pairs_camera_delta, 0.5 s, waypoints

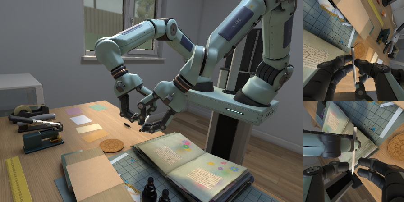R -23 59 660, 49 86 14, -84 43 33, 20, tips 0 -22 159, 15 21 160, -15 21 160. L -22 79 606, -62 70 35, -75 -66 -2, 1, tips 0 12 176, 15 -11 177, -15 -11 178. Camera 382, 8 -95 -30

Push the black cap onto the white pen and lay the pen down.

R: position x=-40 y=-10 z=+51 rotation rx=-1.8 ry=-19.6 rz=+5.4 grip=+2 thumb thumb_x=+0 thumb_y=-1 thumb_z=+0 index index_x=+0 index_y=+1 index_z=+0 middle middle_x=+0 middle_y=+1 middle_z=+0 | L: position x=+0 y=+0 z=+0 grip=-1 thumb thumb_x=+0 thumb_y=-24 thumb_z=-13 index index_x=+0 index_y=+19 index_z=-9 middle middle_x=+0 middle_y=+21 middle_z=-10
